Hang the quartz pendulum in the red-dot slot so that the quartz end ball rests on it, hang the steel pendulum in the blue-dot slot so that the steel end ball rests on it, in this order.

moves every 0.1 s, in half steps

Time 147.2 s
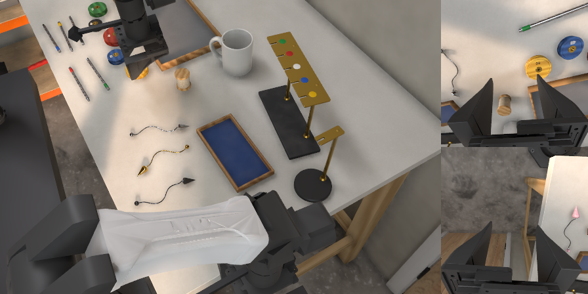C555 R497688301501600499460501592075 L437687440500600501462499592075

R500500500500500500497
R506502515503500497500
R513506536506500493490
R521508565511498489500
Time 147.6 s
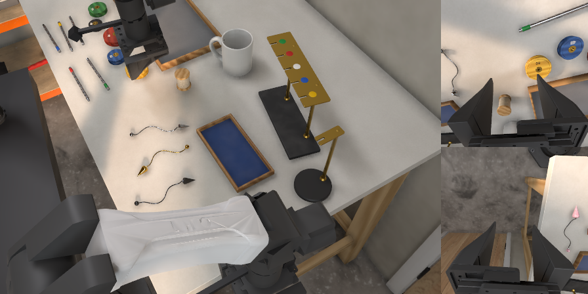C555 R497688302501600500460501592062 L437687440500600501462499592075

R528506597514494483487
R533504627516490476500
R540504650517486469488
R540504664518484466500
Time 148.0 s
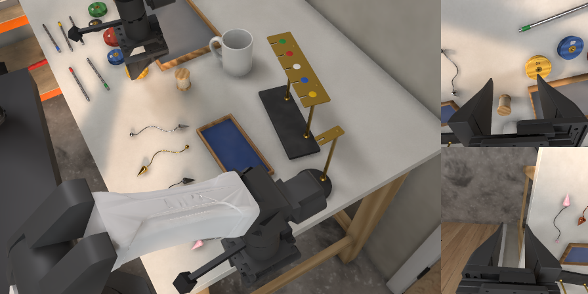C555 R499688313508600504456500590037 L437687440500600501462499592075

R536506671518482466494
R536512670518482466500
R534518666518482466500
R530524650516484471500
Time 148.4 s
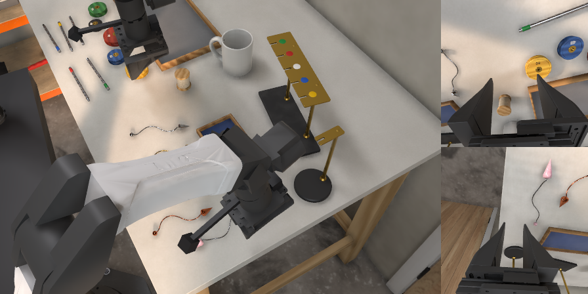C555 R502688337521597515445499584031 L437687440500600501462499592075

R523532634513484475500
R517532606509488481500
R512530578505492487500
R509524551503496492500
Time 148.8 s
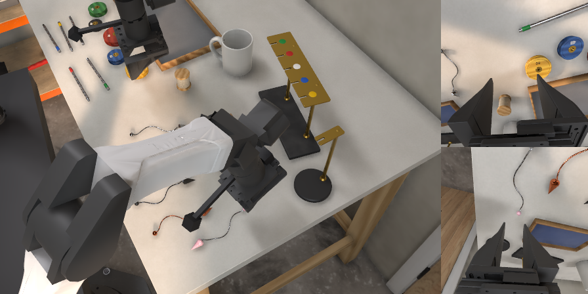C555 R502692351526594521439500579031 L437687440500600501462499592075

R509516531
hold
hold
R509508511
R505520507499500498500
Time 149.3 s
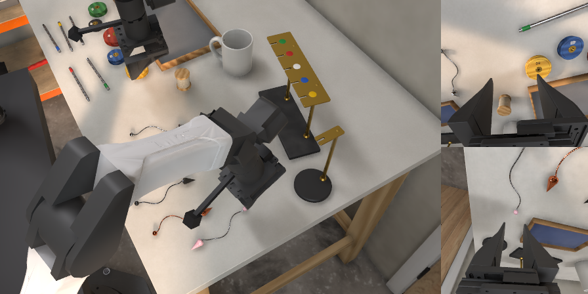C555 R502693352527594521439500579031 L437687440500600501462499592075

R502534504497500499500
R503548503
R504562505
R503574503
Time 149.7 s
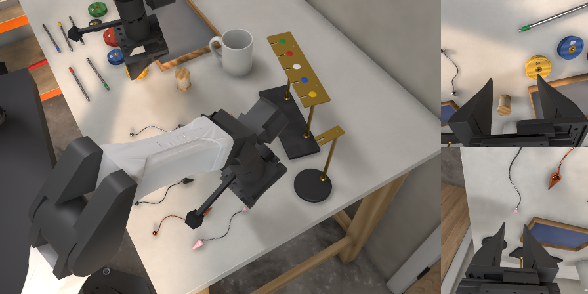C555 R503695353528594522439499579031 L437687440500600501462499592075

R501580502
R497572499493500503500
R495560498493500503500
hold
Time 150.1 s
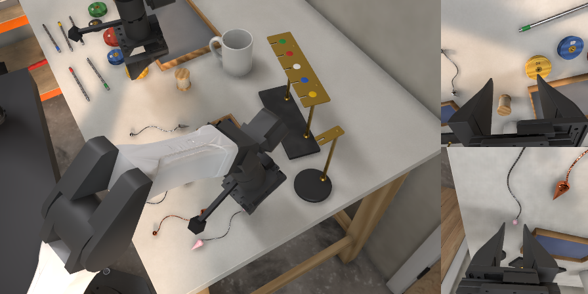C555 R503702353526594520439500579031 L437687440500600501462499592075

hold
hold
hold
R498522501496500500496
R498524501497500499493
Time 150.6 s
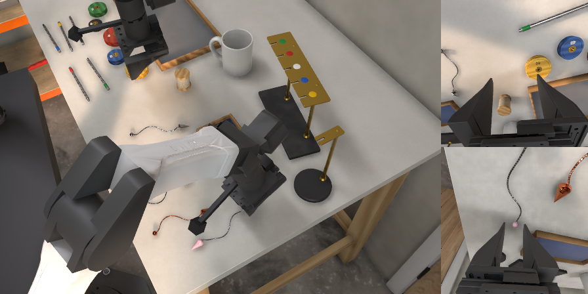C555 R503703353526594520439500579027 L437687440500600501462499592075

R498526501
R497526503
R496528502496500500500
hold
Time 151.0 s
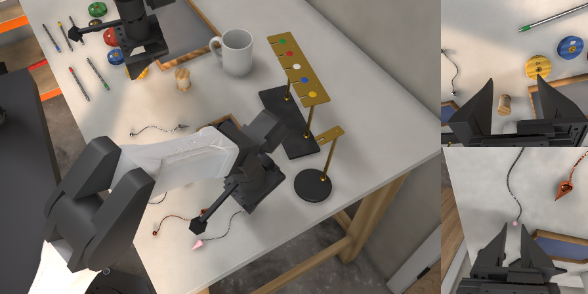C555 R504703354527594521439500579024 L437687440500600501462499592075

hold
hold
hold
R496520500496500502483
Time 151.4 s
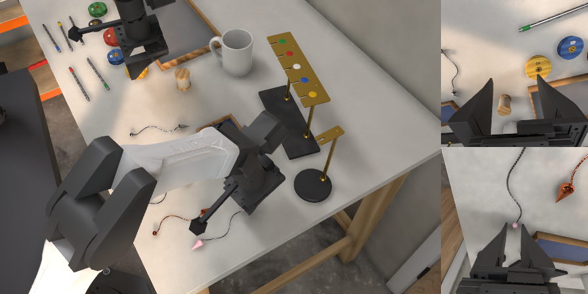C555 R504704354527594520439500579024 L437687440500600501462499592075

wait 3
R496518500
R496504502500500496500
R499486503505502491500
R499458503511502485500
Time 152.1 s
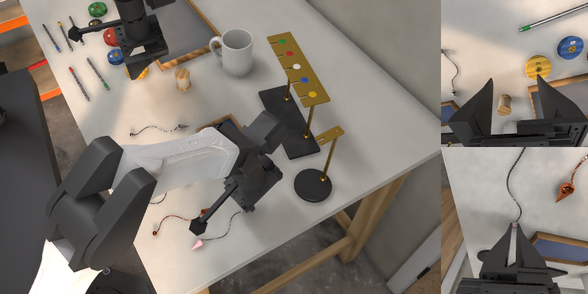C555 R504704354527594520439500579008 L437687440500600501462499592075

R496428502517502478500
R489400494520504472500
R487372495526504465500
R483350492530504459500
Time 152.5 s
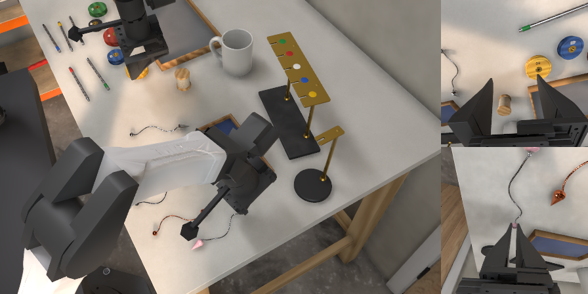C555 R501698351532592524439501579008 L437687440500600501462499592075

R478342490531506456500
R476346491530506454500
R480348498530508454500
R490346522534508453500
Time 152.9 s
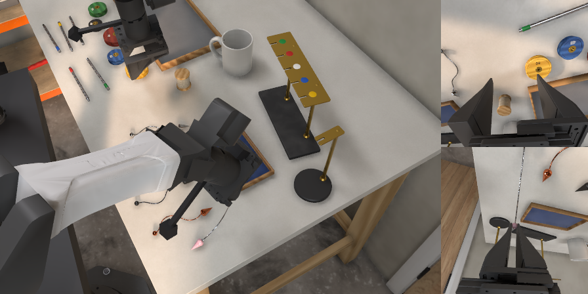C555 R497678349547581534440501580008 L437687440500600501462499592075

R503340547538508451500
R519344579542508450500
R532356606542508450500
R543380630540508450500
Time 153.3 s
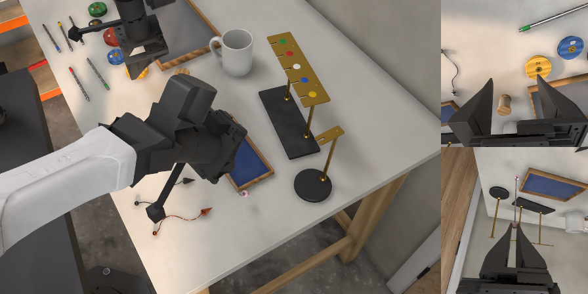C555 R496661355561566544441501581008 L437687440500600501462499592075

R556398650540508450500
R565414668540508450500
R569440671537508454500
R563464667531506456500
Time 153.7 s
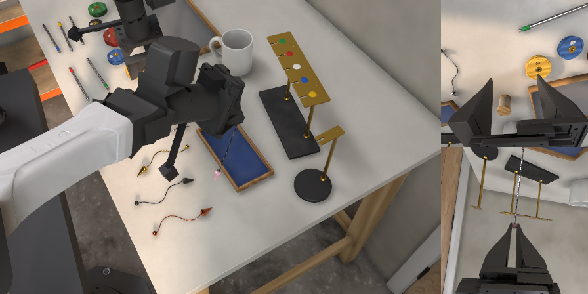C555 R502649374572545552442499581008 L437687440500600501462499592075

R559476664529504457500
R552480663528504458500
R548484658526502459500
R541492648524502464500
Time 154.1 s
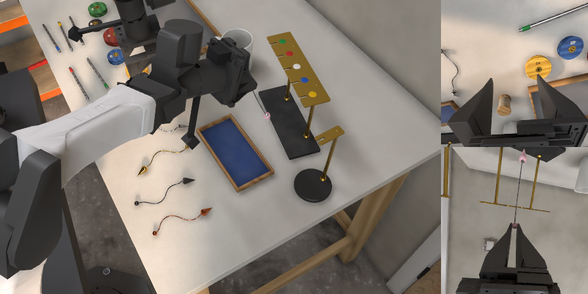C555 R508650394578529555442500581008 L437687440500600501462499592075

R534498631521502467500
R528502610517502473500
R522506591515502478500
R515504572
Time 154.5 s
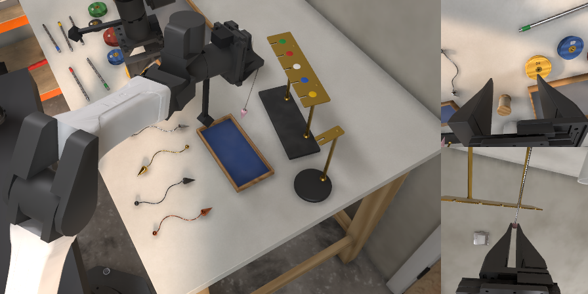C555 R512651409580518557442500581008 L437687440500600501462499592075

R510502554
R506500539
hold
hold
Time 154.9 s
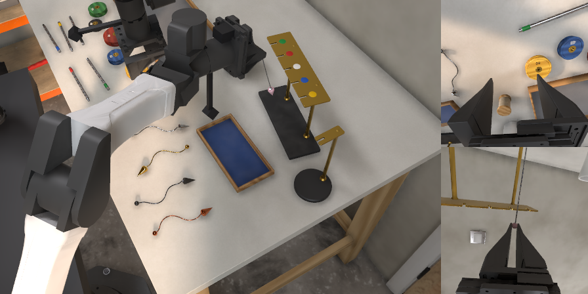C555 R513652416581512558442500581008 L437687440500600501462499592075

hold
hold
hold
hold
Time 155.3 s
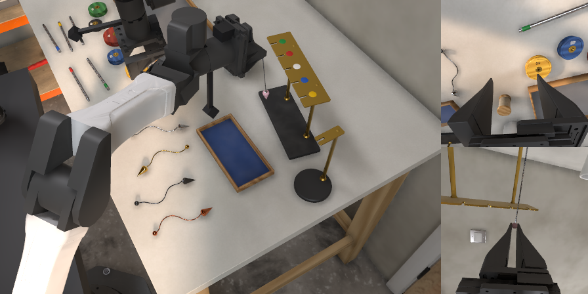C555 R513652416581512558442500581008 L437687440500600501462499592075

hold
hold
hold
hold
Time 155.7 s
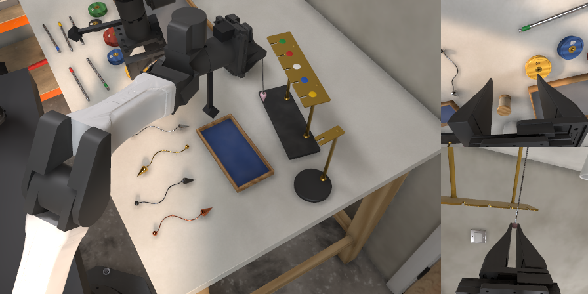C555 R513652416581512558442500581008 L437687440500600501462499592075

hold
hold
hold
hold
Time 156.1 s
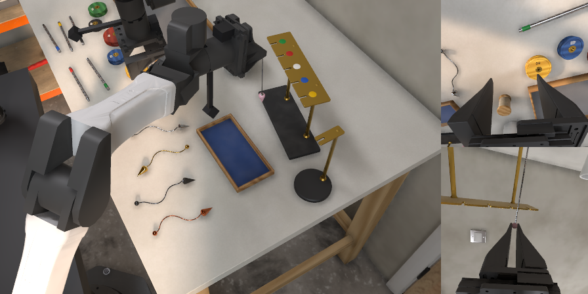C555 R513652416581512558442500581008 L437687440500600501462499592075

hold
hold
hold
hold
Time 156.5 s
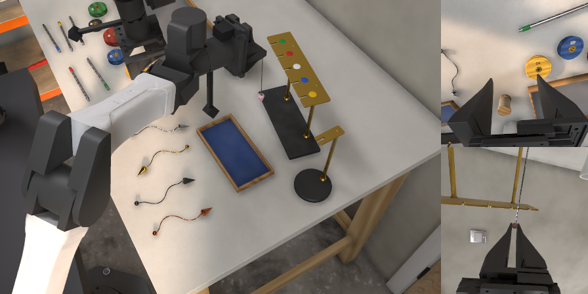C555 R513652416581512558442500581008 L437687440500600501462499592075

hold
hold
R509516507497500499500
R519526503494498501500
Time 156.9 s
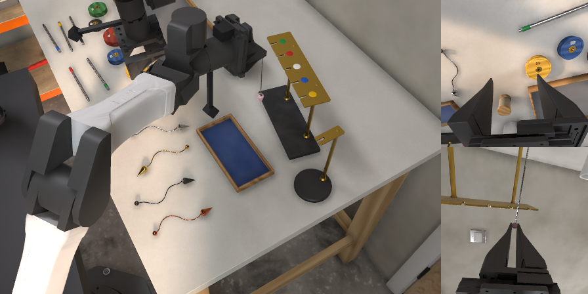C555 R513652416581512558442500581008 L437687440500600501462499592075

R525530502493498503500
R530532504
R530534509
R535534507
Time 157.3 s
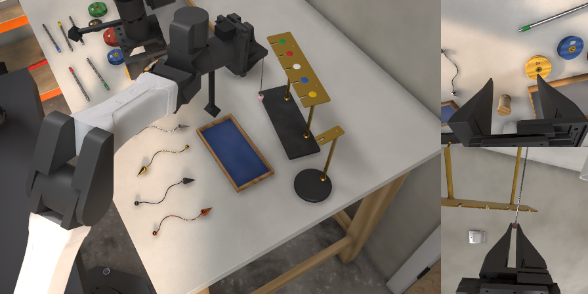C555 R515652417581512558442500581008 L437687440500600501462499592075

R537536506
R535536507
R531532506494500502500
R525528507
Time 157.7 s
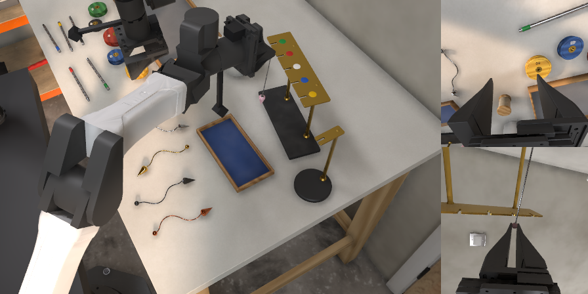C555 R519654417581512557442500581008 L437687440500600501462499592075

hold
hold
R510522502
hold
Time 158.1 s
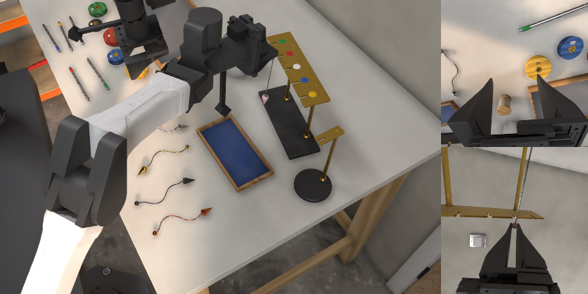C555 R520654418581513557442500582008 L437687440500600501462499592075

hold
hold
hold
hold
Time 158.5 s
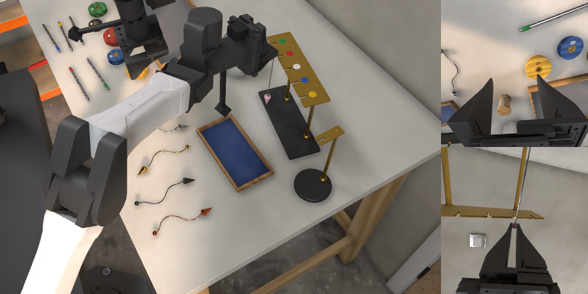C555 R520654418581513557442500582008 L437687440500600501462499592075

hold
hold
hold
hold
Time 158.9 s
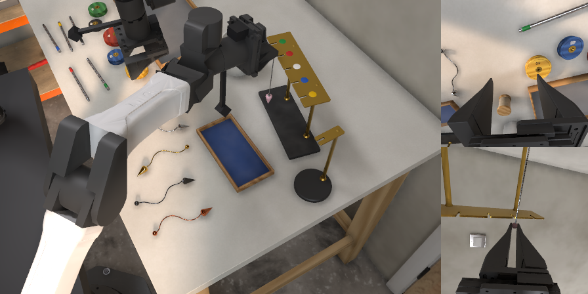C555 R520654418581513557442500582008 L437687440500600501462499592075

hold
hold
hold
R513522494494502501500
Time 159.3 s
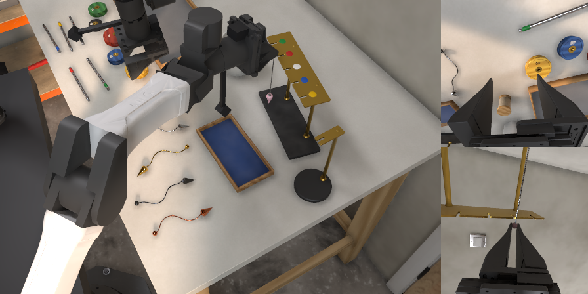C555 R520654418581513557442500582008 L437687440500600501462499592075

R514524492494504501500
R515526496492502501500
R515528500493500503500
R520530502
R524530505
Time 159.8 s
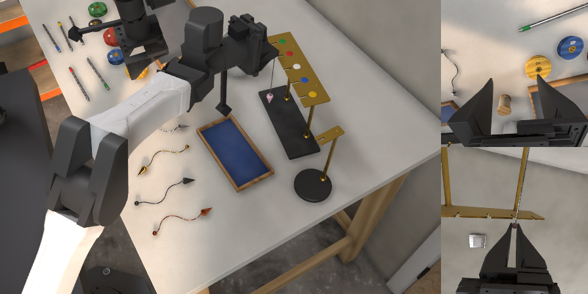C555 R521654418581513557442500582008 L437687440500600501462499592075

R528532503
R527532502494498502500
R525532502
R522530501
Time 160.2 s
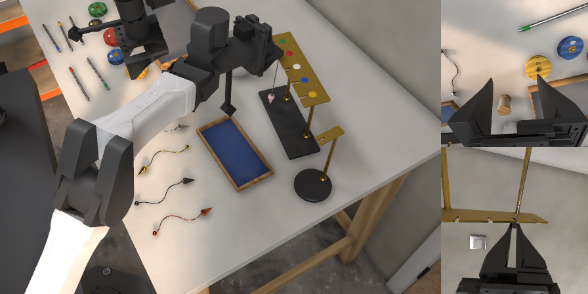C555 R524655418581513557443500582008 L437687440500600501462499592075

hold
R513524501496500502500
hold
hold
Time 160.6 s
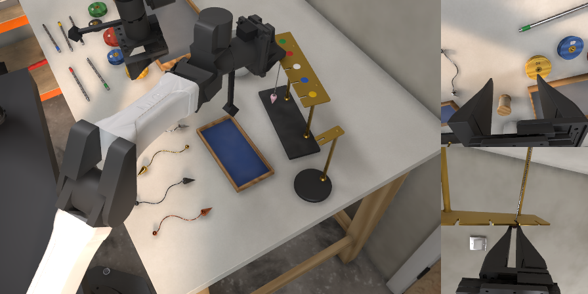C555 R525655419581513557443500582008 L437687440500600501462499592075

R507524501
hold
hold
hold
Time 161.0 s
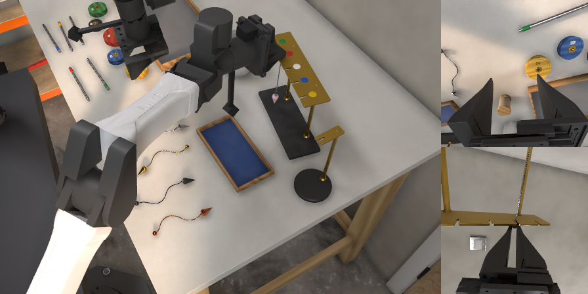C555 R525655419581513557443500582008 L437687440500600501462499592075

hold
hold
hold
hold
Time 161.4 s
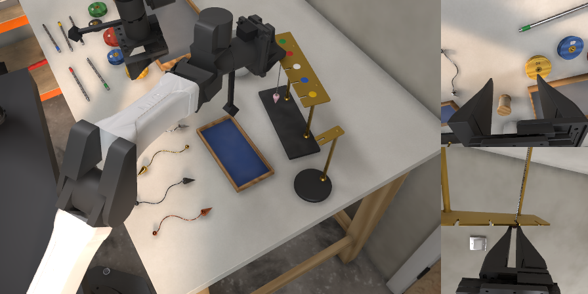C555 R525655419581513557443500582008 L437687440500600501462499592075

hold
hold
R507522501494500502512
hold
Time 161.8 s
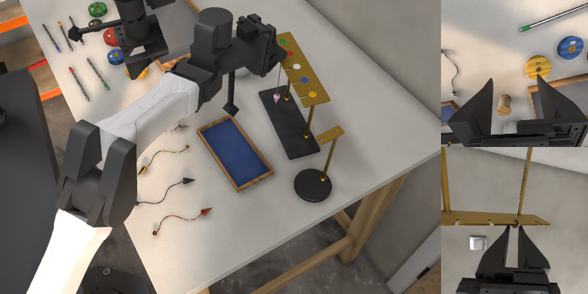C555 R525655419581513557443500582020 L437687440500600501462499592075

hold
R506526499
R499508498498500501500
R486464497507502495500
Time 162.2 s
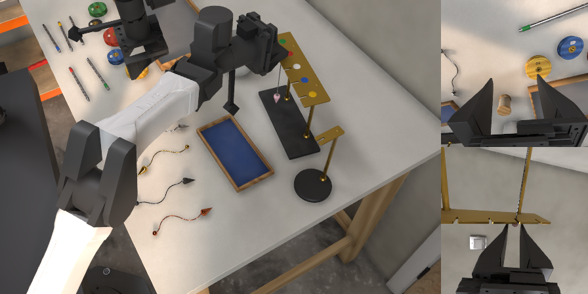C555 R525655419581513557443500582020 L437687440500600501462499592075

R472434490514502492500
R456424478517502493500
R443416459515504496500
R433420444514502498500
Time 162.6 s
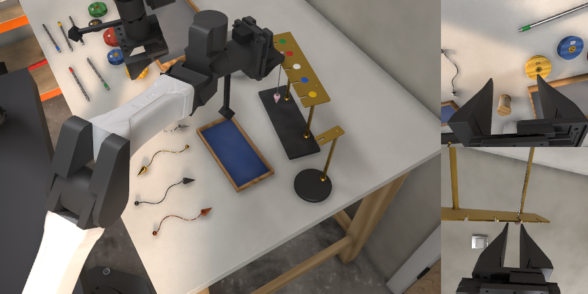C555 R522654416581513557443500582020 L437687440500600501462499592075

R436428427512502503500
R452446403508502508500
R469470376502504514500
R478498357493506520500
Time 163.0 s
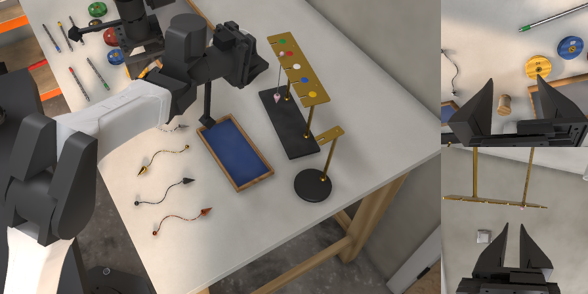C555 R513650404581517556443499582020 L437687440500600501462499592075

R481516345489508524500
R487520334487508525500
R484522331486508528500
R477522334484506529500
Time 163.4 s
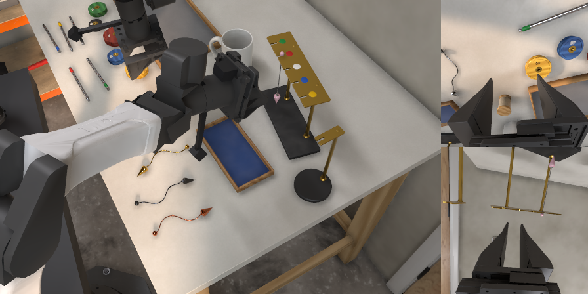C555 R512653383581528551447499585020 L437687440500600501462499592075

R470520339486506528500
R468520344486504528500
R468524344484504529500
R465532341481502528500
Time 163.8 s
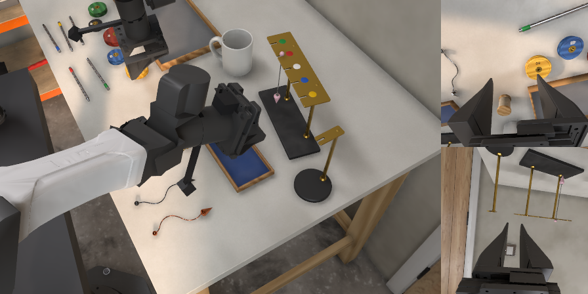C555 R510654363580538546450499587020 L437687440500600501462499592075

R463534337481502528500
R458534335481502528500
R454532337481500528500
R456528341483500527500
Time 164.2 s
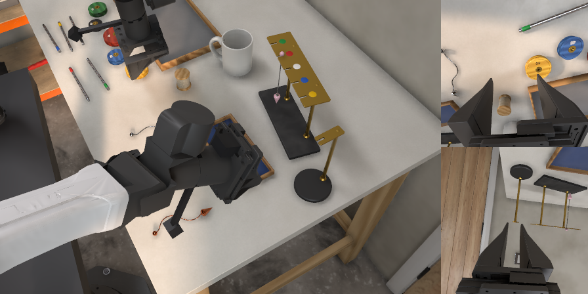C555 R507656342578548541454499589020 L437687440500600501462499592075

R461522347485502526500
R468520359486502523500
R476516378488504518500
R483512405492504512500
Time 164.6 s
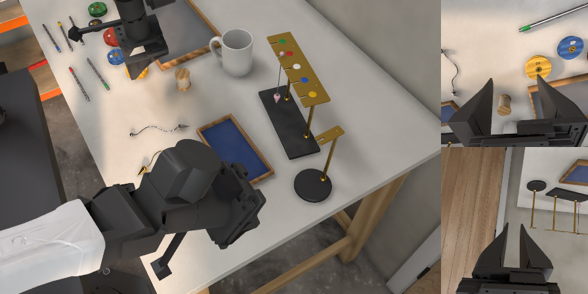C555 R506656323576555535458500591020 L437687440500600501462499592075

R488510431495504509500
hold
hold
hold
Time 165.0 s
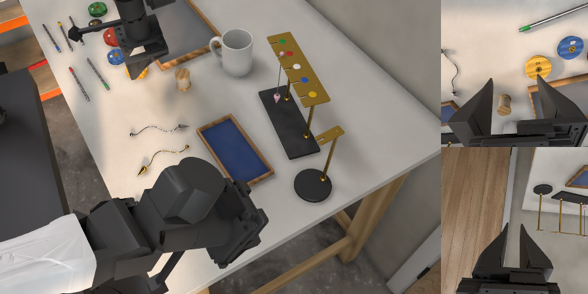C555 R506656317576556533460500592020 L437687440500600501462499592075

hold
L519496489503500486496
L535492476505498472484
L547490452510500457500
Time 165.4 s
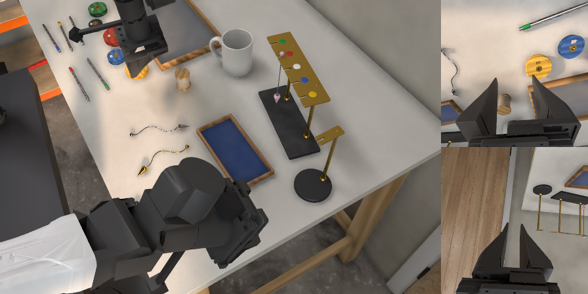C555 R505656317576557533460500592020 L437688439502600502462499592059

L552486423514502446484
L555480396518506436500
L555478379521508432490
L548486368521508432500
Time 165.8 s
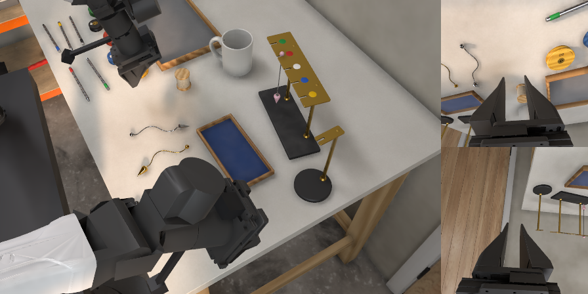C555 R505656317576557533460500592020 L440687425524597507468501595033

L536494365520508435497
L524506372517508443500
L510516387513508453500
L495524411508508468500
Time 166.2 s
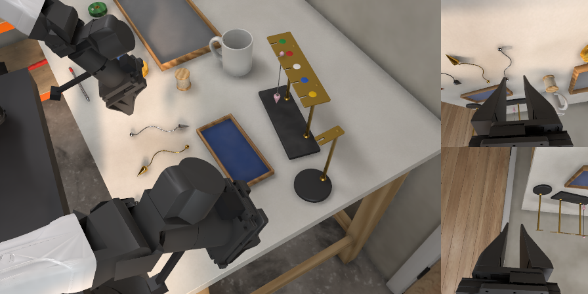C555 R505656317576557533460500592020 L440688408542590509476501597030

L486524436506506482500
L488516462504504489500
hold
L501498493
